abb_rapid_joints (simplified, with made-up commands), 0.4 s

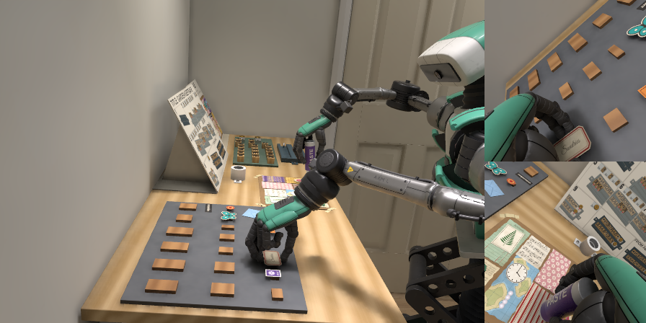R joints 115 54 -92 121 -104 69 -131, 497 -94 96, -9 -1 -100, 92 39 -8, 24, tips 15 25 125, 24 65 125, 6 64 125, -10 43 56, -22 42 51. L joints 108 103 -99 133 54 -68 61, 441 401 24, 0 2 -100, -92 -39 0, 33, tips 15 -21 125, 24 -70 126, 6 -68 126, -10 -40 64, -21 -39 58. Torso joints 156. Base. Camera 220 1129 440, 36 -89 -28, -92 -39 6
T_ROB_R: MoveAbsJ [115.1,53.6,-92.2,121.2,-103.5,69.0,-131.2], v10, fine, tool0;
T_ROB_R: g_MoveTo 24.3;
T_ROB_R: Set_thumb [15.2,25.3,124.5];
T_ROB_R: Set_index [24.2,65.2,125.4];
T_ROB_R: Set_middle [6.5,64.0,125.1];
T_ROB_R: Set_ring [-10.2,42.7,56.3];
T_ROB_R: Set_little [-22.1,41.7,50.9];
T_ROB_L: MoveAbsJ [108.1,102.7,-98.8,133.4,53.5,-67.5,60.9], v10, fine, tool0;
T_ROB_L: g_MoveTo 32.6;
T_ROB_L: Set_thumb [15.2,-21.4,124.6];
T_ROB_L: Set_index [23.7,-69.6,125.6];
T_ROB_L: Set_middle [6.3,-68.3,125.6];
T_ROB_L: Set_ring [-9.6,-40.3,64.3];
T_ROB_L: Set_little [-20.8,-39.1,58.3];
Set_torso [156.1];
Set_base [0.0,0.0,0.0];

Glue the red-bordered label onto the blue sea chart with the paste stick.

T_ROB_R: g_MoveTo 9.4;
T_ROB_R: Set_thumb [16.2,35.2,122.6];
T_ROB_R: Set_index [23.1,59.3,124.3];
T_ROB_R: Set_middle [6.4,61.0,124.1];
T_ROB_R: Set_ring [-10.3,42.9,57.0];
T_ROB_R: Set_little [-21.7,41.8,50.7];
T_ROB_L: MoveAbsJ [108.5,103.0,-98.0,133.6,54.4,-68.2,60.3], v20, fine, tool0;
T_ROB_L: g_MoveTo 31.1;
T_ROB_L: Set_thumb [15.2,-22.3,124.5];
T_ROB_L: Set_index [23.7,-69.3,125.6];
T_ROB_L: Set_middle [6.3,-67.1,125.3];
T_ROB_L: Set_ring [-9.6,-40.4,64.1];
T_ROB_L: Set_little [-21.4,-39.1,58.9];
